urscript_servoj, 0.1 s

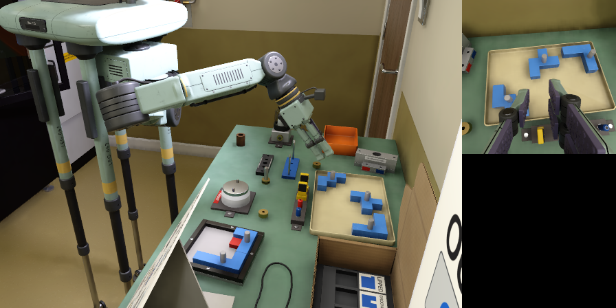R joints 65 110 -71 125 -94 70 56, 733 51 146, 61 13 -79, 21 -98 0, 24. Torso joints 602. Base. Camera 1022 -822 596, -49 74 -46, 84 54 -1
servoj([1.1317, 1.9150, -1.2447, 2.1782, -1.6484, 1.2258, 0.9853])
rq_move(204)
set_torso([0.602])
set_base([0.000, 0.000, 0.0000])

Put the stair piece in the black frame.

servoj([1.0109, 1.8537, -1.2965, 2.1719, -1.7307, 1.2465, 1.0139])
set_torso([0.601])
set_base([0.000, 0.000, -0.0001])
